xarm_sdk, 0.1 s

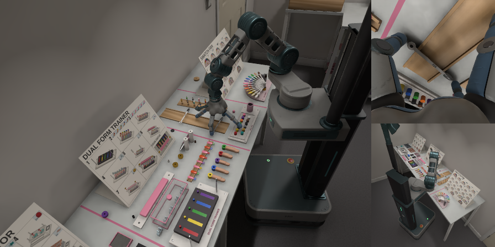R 428 23 801, -7 2 -100, -39 -92 1, 140, tips 0 -80 158, 124 0 138, 0 79 158, -124 0 138. Base. Camera 405 1003 1721, 15 -72 -68, -99 -11 -10
arm.set_servo_cartesian([428.3, 23.0, 800.5, 179.7, 4.0, -22.8])
arm.set_gripper_position(742)
arm.move_thumb(0.0, -79.6, 157.6)
arm.move_index(124.2, 0.0, 138.0)
arm.move_middle(0.0, 79.4, 157.7)
arm.move_ring(-123.9, 0.0, 138.0)
base.move(0.0, 0.0, 0.0)

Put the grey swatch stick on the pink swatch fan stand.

arm.set_servo_cartesian([429.2, 22.5, 796.9, 179.8, 3.9, -22.8])
arm.set_gripper_position(747)
arm.move_thumb(0.0, -80.5, 158.0)
arm.move_index(124.0, 0.0, 138.1)
arm.move_middle(0.0, 79.7, 157.7)
arm.move_ring(-123.8, 0.0, 138.2)
